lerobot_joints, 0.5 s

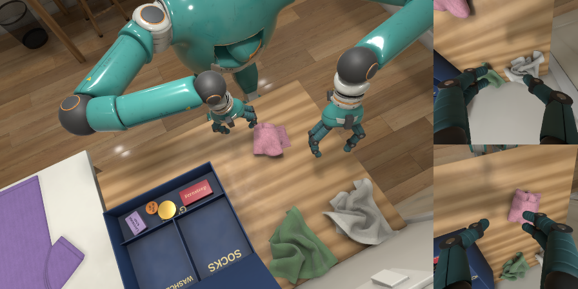R joints 109 73 -65 131 102 -77 0, 386 -99 139, 2 25 -97, 10 96 25, 57, tips 0 -37 145, 12 36 146, -12 36 147. L joints 122 63 -77 107 -94 78 146, 563 95 186, 37 -12 -92, 30 95 -1, 60, tips 0 39 146, 12 -38 147, -12 -38 147. Torso joints 383. Base. Camera 719 -216 852, -39 5 -92, 34 94 -9
{"right_j1.pos": 108.7, "right_j2.pos": 72.6, "right_j3.pos": -65.1, "right_j4.pos": 131.3, "right_j5.pos": 101.9, "right_j6.pos": -77.1, "right_j7.pos": 0.2, "right_grip.pos": 45, "right_thumb_x.pos": 0.0, "right_thumb_y.pos": -37.5, "right_thumb_z.pos": 145.3, "right_index_x.pos": 11.5, "right_index_y.pos": 36.2, "right_index_z.pos": 146.5, "right_middle_x.pos": -11.5, "right_middle_y.pos": 36.3, "right_middle_z.pos": 146.5, "left_j1.pos": 121.8, "left_j2.pos": 63.3, "left_j3.pos": -76.6, "left_j4.pos": 107.5, "left_j5.pos": -93.7, "left_j6.pos": 77.5, "left_j7.pos": 146.3, "left_grip.pos": 47, "left_thumb_x.pos": 0.0, "left_thumb_y.pos": 38.8, "left_thumb_z.pos": 145.5, "left_index_x.pos": 11.5, "left_index_y.pos": -38.2, "left_index_z.pos": 146.6, "left_middle_x.pos": -11.5, "left_middle_y.pos": -38.0, "left_middle_z.pos": 146.5, "t1.pos": 383.2, "forward.pos": 0.0, "left.pos": 0.0, "turn_left.pos": 0.0}

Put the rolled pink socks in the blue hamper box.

{"right_j1.pos": 102.3, "right_j2.pos": 62.8, "right_j3.pos": -69.3, "right_j4.pos": 129.3, "right_j5.pos": 85.4, "right_j6.pos": -66.7, "right_j7.pos": 13.9, "right_grip.pos": 45, "right_thumb_x.pos": 0.0, "right_thumb_y.pos": -37.7, "right_thumb_z.pos": 145.3, "right_index_x.pos": 11.5, "right_index_y.pos": 36.5, "right_index_z.pos": 146.5, "right_middle_x.pos": -11.5, "right_middle_y.pos": 36.7, "right_middle_z.pos": 146.6, "left_j1.pos": 120.9, "left_j2.pos": 62.9, "left_j3.pos": -76.7, "left_j4.pos": 101.3, "left_j5.pos": -98.2, "left_j6.pos": 71.6, "left_j7.pos": 139.2, "left_grip.pos": 48, "left_thumb_x.pos": 0.0, "left_thumb_y.pos": 39.1, "left_thumb_z.pos": 145.5, "left_index_x.pos": 11.5, "left_index_y.pos": -38.4, "left_index_z.pos": 146.9, "left_middle_x.pos": -11.5, "left_middle_y.pos": -38.5, "left_middle_z.pos": 146.5, "t1.pos": 384.4, "forward.pos": 0.0, "left.pos": 0.0, "turn_left.pos": 0.0}
